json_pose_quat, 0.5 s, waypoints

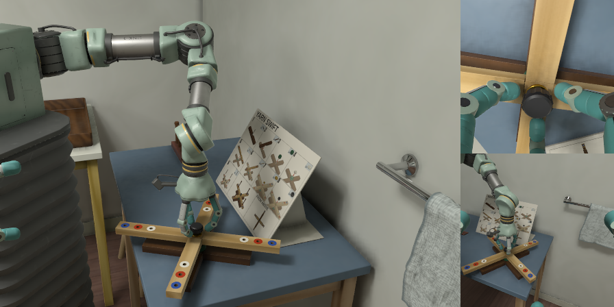R 390 -200 1168, 43 90 -7, 82 -42 -39, 142, tips 0 -82 147, 71 41 147, -71 41 147. L 461 224 866, 0 0 -100, -83 56 0, 41, tips 0 29 146, 25 -15 147, -25 -14 146. Base. Camera 929 -554 1477, -40 82 -42, 89 45 2
{"right": {"position": [0.390, -0.200, 1.168], "rotation": [0.470, -0.684, -0.258, -0.494], "gripper": 0.142, "thumb": [0.000, -0.082, 0.147], "index": [0.071, 0.041, 0.147], "middle": [-0.071, 0.041, 0.147]}, "left": {"position": [0.461, 0.224, 0.866], "rotation": [0.002, -0.468, 0.883, 0.000], "gripper": 0.041, "thumb": [0.000, 0.029, 0.146], "index": [0.025, -0.015, 0.147], "middle": [-0.025, -0.014, 0.146]}, "base": [0.000, 0.000, 0.000]}

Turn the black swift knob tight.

{"left": {"position": [0.461, 0.225, 0.867], "rotation": [0.002, -0.831, 0.556, -0.003], "index": [0.025, -0.014, 0.146]}}
